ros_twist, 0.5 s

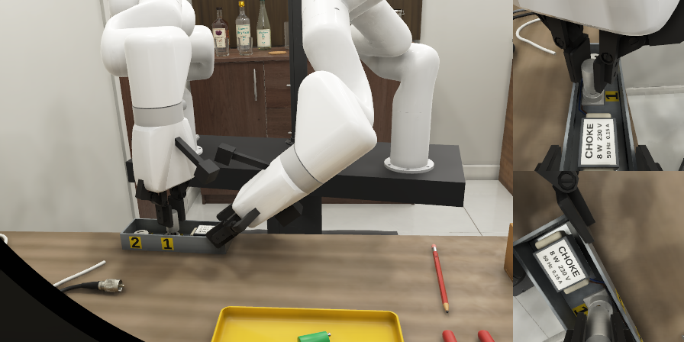R 690 -33 868, 0 0 -100, 94 -34 0, 19. L 672 56 838, 10 -78 -62, -99 -13 0, 60. Camera 1359 349 1203, -89 -30 -34, -30 95 -5

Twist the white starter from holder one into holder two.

right_twist: {linear: {x: 0.001, y: 0.000, z: 0.030}, angular: {x: 0.00, y: 0.00, z: 0.00}}
right_gripper: {position: 0.000}
left_twist: {linear: {x: 0.000, y: 0.000, z: 0.000}, angular: {x: 0.00, y: 0.00, z: 0.00}}
left_gripper: {position: 0.040}
